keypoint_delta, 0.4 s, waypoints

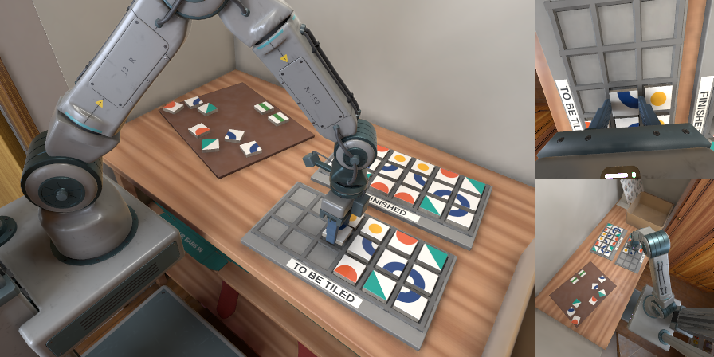R 149 596 496, -1 100 -1, 59 1 80, 47. Base. Camera 1456, 0 67 74, 100 0 0

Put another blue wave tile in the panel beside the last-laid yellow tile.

R499511499492500489510500513 B500500500
